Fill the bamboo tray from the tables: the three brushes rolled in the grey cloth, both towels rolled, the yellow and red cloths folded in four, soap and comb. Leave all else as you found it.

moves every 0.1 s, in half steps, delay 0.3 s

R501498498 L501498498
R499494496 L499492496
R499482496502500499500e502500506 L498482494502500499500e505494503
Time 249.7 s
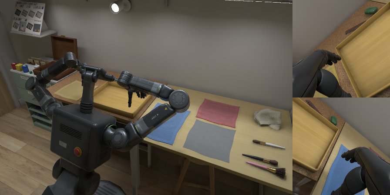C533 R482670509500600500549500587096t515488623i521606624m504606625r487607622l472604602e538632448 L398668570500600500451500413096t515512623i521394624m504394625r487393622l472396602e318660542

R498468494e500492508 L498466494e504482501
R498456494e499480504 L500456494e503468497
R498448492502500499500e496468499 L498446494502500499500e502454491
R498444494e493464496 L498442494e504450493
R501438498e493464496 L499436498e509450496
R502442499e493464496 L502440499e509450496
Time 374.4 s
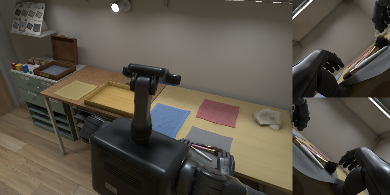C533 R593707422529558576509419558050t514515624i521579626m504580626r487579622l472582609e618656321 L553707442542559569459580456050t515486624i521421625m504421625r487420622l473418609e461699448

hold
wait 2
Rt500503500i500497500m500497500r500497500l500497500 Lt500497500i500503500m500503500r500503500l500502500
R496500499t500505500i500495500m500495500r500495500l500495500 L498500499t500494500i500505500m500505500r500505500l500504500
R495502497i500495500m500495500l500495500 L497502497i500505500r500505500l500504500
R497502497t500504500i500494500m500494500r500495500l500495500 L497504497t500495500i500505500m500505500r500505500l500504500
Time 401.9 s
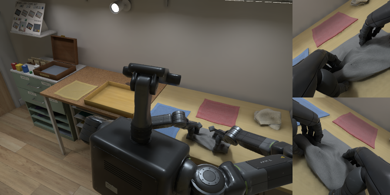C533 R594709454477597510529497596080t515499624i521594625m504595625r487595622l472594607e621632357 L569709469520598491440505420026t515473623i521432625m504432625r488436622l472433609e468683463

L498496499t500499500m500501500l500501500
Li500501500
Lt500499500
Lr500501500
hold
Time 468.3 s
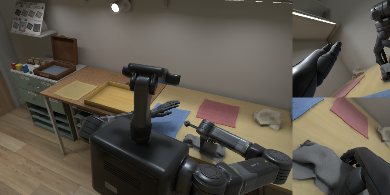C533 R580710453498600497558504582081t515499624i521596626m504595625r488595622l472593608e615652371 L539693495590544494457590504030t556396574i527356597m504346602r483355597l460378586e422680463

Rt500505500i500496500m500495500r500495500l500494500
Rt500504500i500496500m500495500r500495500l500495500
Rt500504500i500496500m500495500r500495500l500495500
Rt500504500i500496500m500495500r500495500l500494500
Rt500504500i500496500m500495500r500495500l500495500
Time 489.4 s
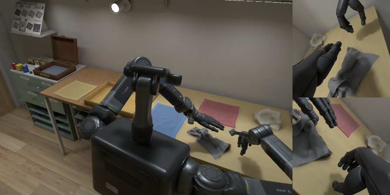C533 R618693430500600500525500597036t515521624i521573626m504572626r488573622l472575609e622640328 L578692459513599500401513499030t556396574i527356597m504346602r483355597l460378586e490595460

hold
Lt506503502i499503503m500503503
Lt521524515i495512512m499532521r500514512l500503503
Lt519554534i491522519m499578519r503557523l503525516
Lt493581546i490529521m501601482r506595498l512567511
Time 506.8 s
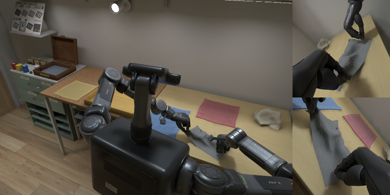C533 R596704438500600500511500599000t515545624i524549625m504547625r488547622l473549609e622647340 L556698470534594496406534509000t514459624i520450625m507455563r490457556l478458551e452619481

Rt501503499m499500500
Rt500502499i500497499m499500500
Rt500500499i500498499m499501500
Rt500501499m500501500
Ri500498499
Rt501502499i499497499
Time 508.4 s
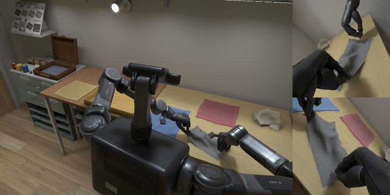C533 R596701438500600500513500599000t514544623i522552625m504550625r488551622l473553609e622645340 L556698470534594496406534509000t514459624i520450625m507455563r490457556l478458551e452619481

R490510503m501515500r501510499l501514499
R490510501502502499500i499507499m501508500r501507499l501508499
R490510503502502499500t501498500i499501500
R490510503504502499500
R490510503
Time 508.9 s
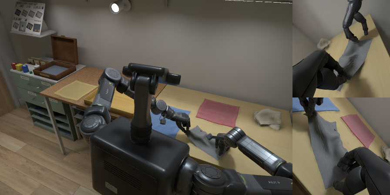C533 R594704439500600502514498599039t514520624i522575626m504573625r488570622l472575609e622648341 L556698470534594496406534509000t514459624i520450625m507455563r490457556l478458551e452619481

R490510501502502499500
R492510500502502499500
R496512501
R498512501
R498512501
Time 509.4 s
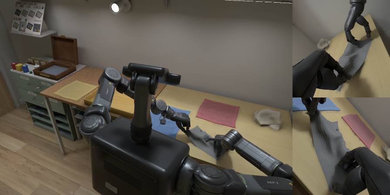C533 R592707439501600504516496599041t515519624i521575626m504574626r488574622l472577609e622650342 L556698470534594496406534509000t514459624i520450625m507455563r490457556l478458551e452619481

R498512499
R498512499e499500504
R498510499t500501501
hold
Rt501501501
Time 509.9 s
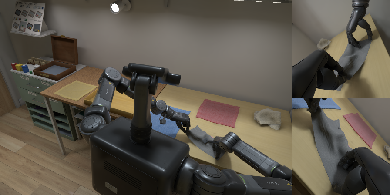C533 R592710440501600504516496599041t515518624i521575626m504574626r488574622l472577609e621651342 L556698470534594496406534509000t514459624i520450625m507455563r490457556l478458551e452619481

hold
hold
Rt502502500
hold
hold
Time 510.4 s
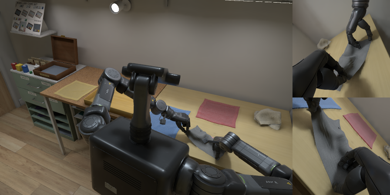C533 R592710440501600504516496599041t514518625i521575626m504574626r488574622l472577609e621650343 L556698470534594496406534509000t514459624i520450625m507455563r490457556l478458551e453620481

Rt501504500i500495500m500497500r500497500l500497500
Rt501505500i500493500m500494500r500495500l500495500
Ri500493500l500495500
Ri500493500m500494500r500495500l500495500
Rt501506500i500493500m500494500r500495500l500495500
Ri500493500m500494500r500495500l500495500
Ri500492500m500494500r500495500l500495500
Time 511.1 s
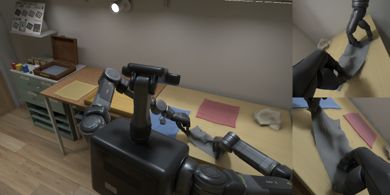C533 R592710440501600503516496599034t514519624i521567626m504568626r488569622l472571609e621650343 L556698470534594496406534509000t514459624i520450625m507455563r490457556l478458551e453620481

Rt501507500i500492500m500494500r500495500l500495500
Rt501508500i500492500m500494500r500495500l500495500
Ri500492499m500494500r500495500l500495500
Rt501510499i500492498m500494499r500495500l500495500
Rt501511499i500493498m500494499r500495500l500495500
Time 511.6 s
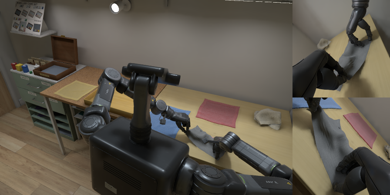C533 R592710440501600503516497599024t514520625i521557626m504560626r488562622l472564609e621650343 L556698470534594497406534509000t514459624i520450625m507455563r490457556l478458551e453620481

Rt501511499m500494500r500495500l500495500
Rt501511499r500495500l500495500
Rt501510499m500495500r500495500l500495500
Rt501510499r500495500l501495500
Rt501510499r500495500l501494500
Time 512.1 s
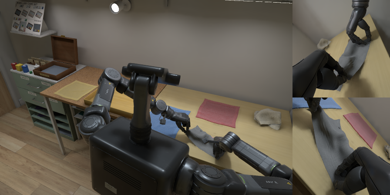C533 R592710440501600503516496599009t514525625i521547624m504551625r488555622l472557609e621650343 L556698470534594497406534509000t514459624i520450625m507455563r490457556l478458551e452620481

Rt501509499r500496500
Rt501509499
Rt501508500
Rt501507500i500502501
Rt501507500
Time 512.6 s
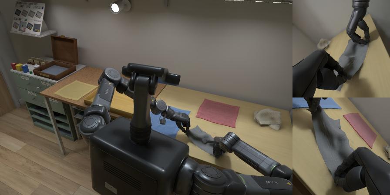C533 R592710440501600504516496599000t514533625i521547624m504547625r488547622l473549609e621650343 L556698470534594497406534509000t514459624i520450625m507455563r490457556l478458551e452619481

Rt501508499
Rt501509499
Rt501509499
Rt501507499i500498499
Rt502511496i499494498m501497499
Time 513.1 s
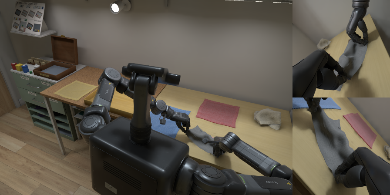C533 R592710440501600504516496599000t514538625i521549625m504547625r488547622l473549609e621650343 L556698470534594497406534509000t514459624i520450625m507455563r490457556l478458551e452619481

R499512498t502517493i499490496m501495497
Rt503521491i498490496m501494497
hold
hold
hold
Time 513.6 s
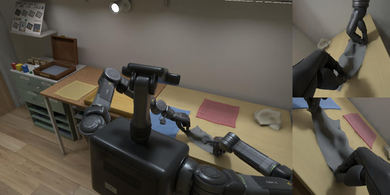C533 R592710440501600504516496599000t514542625i521549625m504547625r488547622l473548609e621651343 L556698470534594497406534509000t514459624i520450625m507455563r490457556l478458551e452619481

R504500499498502501500 L501496502
R508490500498504501500 L501492504
R509480502498506501500 L502490506
R506472500498506501500 L499490504
R506468500 L497490503
R506470500498504499500 L497490505
R507472502498506499500 L500490506
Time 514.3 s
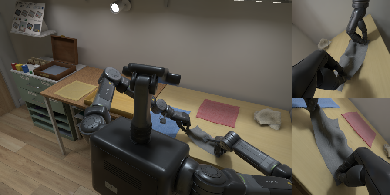C533 R593709440500600503518497598000t513542625i519549625m504547626r488547622l473548609e622650343 L557697471534594496406534509000t514459624i520450625m507455563r490457556l478458551e452619481

R507472502498506501500 L502490506
R509470502498506501500t502501500i502501500m500503500r500504500l500504500 L502490506
R509472502498504501500 L501490504
R508476508498504501500i502502501m499503500 L503488510501500502500
R510480514498504501500t501502499 L506486515
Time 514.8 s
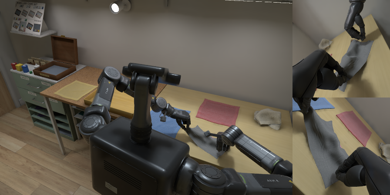C533 R595701440500600501523499597000t513542625i519549625m504547626r488547622l473549609e622647344 L557695472534594496406534509000t514459624i520450625m507455563r490457556l478458551e452617481

R511482518500504500500 L509484518501500502500
R513480517500504500500t501503499i500500499 L509484518501500502500
R511480518500504500500t501504499m501499499 L509484518501500504500
R510482516500506500500 L506484517
R510484516t501503499 L508484516501500504500
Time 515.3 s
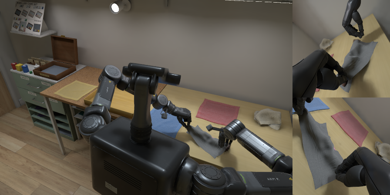C533 R598697443500600500526500596000t514541625i522551626m503551626r488551622l473552609e622645346 L558693475533594497406533509000t514459624i520450625m507455563r490457556l478458551e453616480

R512482515500504500500e500488515 L509484518
R513480517499504498500 L509484518501500502500
R511480518501506498500t501504499 L507484519499500502500
R511482518 L509484518501500504500
R512482515500504500500 L509484518
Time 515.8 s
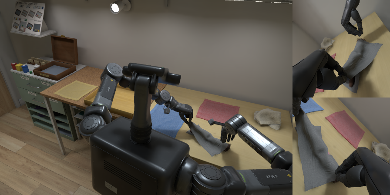C533 R601693447499600500530501595000t513540625i521549625m504550625r488551622l473552609e622643349 L561689480530595497405530509000t514458624i520450625m507455563r490457556l478458551e457612479

R512482515500504500500 L508484516501500504500
R510482516500506500500 L507484519
R511480518 L509484518
R511480518500504500500i500502500 L506486517501500502500
Rt501503499 L504490509
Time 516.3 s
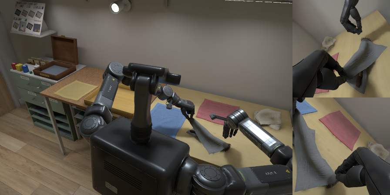C533 R605689451500600500533500594000t513541625i521549625m504550625r488551622l473552609e622642353 L563686485527596497404528509000t514458624i520450625m507455563r490457556l478458551e460610478

R501494504
L498498501500498500500
hold
hold
hold
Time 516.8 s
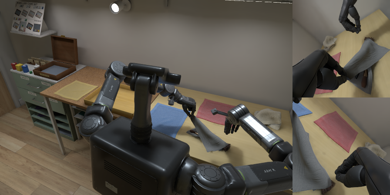C533 R607686455500600500536500593000t513540625i521549625m504550625r488551622l473552609e621641356 L565684488526597497404526510000t514458624i520450625m507455563r490457556l478458551e462609477

hold
hold
hold
hold
hold
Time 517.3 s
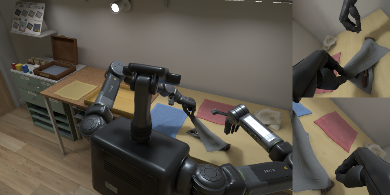C533 R607686455500600500536500593000t513540625i521549625m504550625r488551622l473552609e621641356 L565684488526597498404526509000t514458624i520450625m507455563r490457556l478458551e462609477

Ri501502500
hold
hold
hold
hold
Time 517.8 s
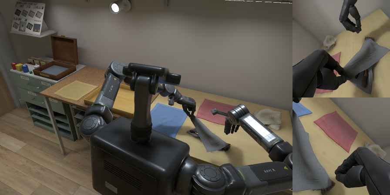C533 R607686455500600500536500593000t513540625i521549625m504550625r488551622l473552609e621641356 L565684488526597498404526509000t514458624i520450625m507455563r490457556l478458551e462609477

hold
hold
hold
hold
hold
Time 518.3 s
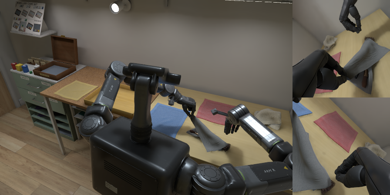C533 R607686455500600500536500593000t513540625i522549625m504550625r488551622l473552609e621641356 L565684488526597498404526509000t514458624i520450625m507455563r490457556l478458551e462609477

hold
hold
hold
Ri500503500
hold
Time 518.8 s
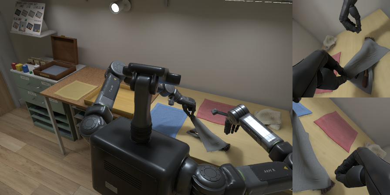C533 R607686455500600500536500593000t513540625i522549625m504550625r488551622l473552609e621641356 L565684488526597498404526509000t514458624i520450625m507455563r490457556l478458551e462609477

hold
hold
hold
hold
hold
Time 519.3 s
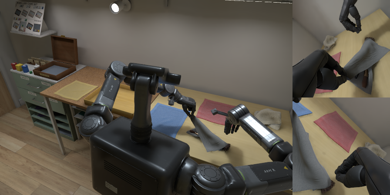C533 R607686455500600500536500593000t513540625i522549625m504550625r488551622l473552609e621641356 L565684488526597498404526509000t514458624i520450625m507455563r490457556l478458551e462609477

hold
hold
hold
hold
hold
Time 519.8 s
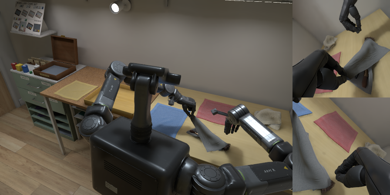C533 R607686455500600500536500593000t513540625i522549625m504550625r488551622l473552609e621641356 L565684488526597498404526509000t514458624i520450625m507455563r490457556l478458551e462609477

hold
hold
hold
hold
hold
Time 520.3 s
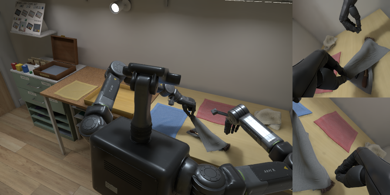C533 R607686455500600500536500593000t513540625i522549625m504550625r488551622l473552609e621641356 L565684488526597498404526509000t514458624i520450625m507455563r490457556l478458551e462609477

hold
hold
hold
hold
hold
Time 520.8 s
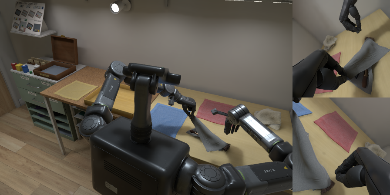C533 R607686455500600500536500593000t513540625i522549625m504550625r488551622l473552609e621641356 L565684488526597498404526509000t514458624i520450625m507455563r490457556l478458551e462609477

hold
hold
hold
hold
hold
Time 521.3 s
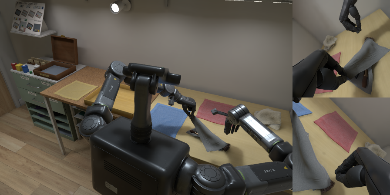C533 R607686455500600500536500593000t513540625i522549625m504550625r488551622l473552609e621641356 L565684488526597498404526509000t514458624i520450625m507455563r490457556l478458551e462609477

hold
hold
hold
hold
hold
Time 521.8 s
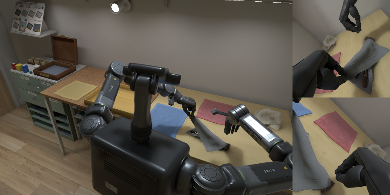C533 R607686455500600500536500593000t513540625i522549625m504550625r488551622l473552609e621641356 L565684488526597498404526509000t514458624i520450625m507455563r490457556l478458551e462609477

hold
hold
hold
hold
hold
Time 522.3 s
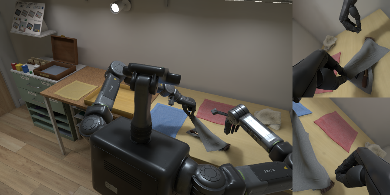C533 R607686455500600500536500593000t513540625i522549625m504550625r488551622l473552609e621641356 L565684488526597498404526509000t514458624i520450625m507455563r490457556l478458551e462609477

hold
hold
hold
hold
hold
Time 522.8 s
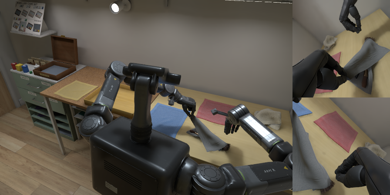C533 R607686455500600500536500593000t513540625i522549625m504550625r488551622l473552609e621641356 L565684488526597498404526509000t514458624i520450625m507455563r490457556l478458551e462609477

hold
hold
hold
hold
hold
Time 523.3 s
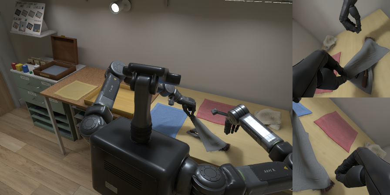C533 R607686455500600500536500593000t513540625i522549625m504550625r488551622l473552609e621641356 L565684488526597498404526509000t514458624i520450625m507455563r490457556l478458551e462609477

hold
hold
hold
hold
hold
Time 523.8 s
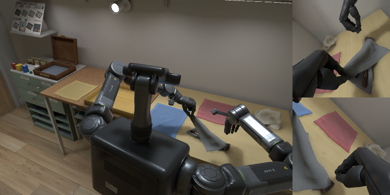C533 R607686455500600500536500593000t513540625i522549625m504550625r488551622l473552609e621641356 L565684488526597498404526509000t514458624i520450625m507455563r490457556l478458551e462609477

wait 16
Rt501503499
hold
hold
hold
hold
Ri500501500
hold
hold
hold
hold
hold
Ri501502500
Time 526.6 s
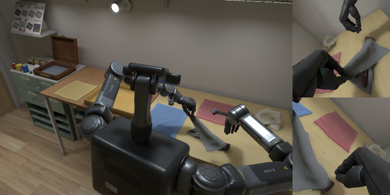C533 R607686455500600500536500593000t513540624i522549625m504550625r488551622l473552609e621641356 L565684488526597498404526509000t514458624i520450625m507455563r490457556l478458551e462609477

hold
hold
hold
hold
hold
hold
hold
hold
hold
hold
hold
hold
hold
hold
hold
hold
hold
hold
hold
hold
hold
hold
hold
hold
hold
hold
hold
hold
hold
hold
hold
hold
Ri500503500
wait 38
Rt500501499i501505501m500499500
Rt500490502i502519504m501493493r500497497l500500499
Rt499474503i501537504m502487475r502486482l505492493
Rt499456501i498548500m502491458r503483461l509483475
Rt501460498i495541495m501499461r502492453l507486460
Rt502469495i494524494r500503464l502494462
Ri495511496l499503475
Rm500502497
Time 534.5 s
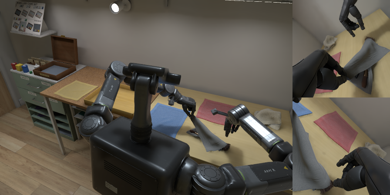C533 R607686455500600500536500593039t513509627i522590628m506537591r490534593l480539594e621641356 L565684488526597498404526509000t514458624i520450625m507455563r490457556l478458551e462609477

Rm500502497l500501496
Rr500500499
Rl500500499
Rt500501500i499502499
hold
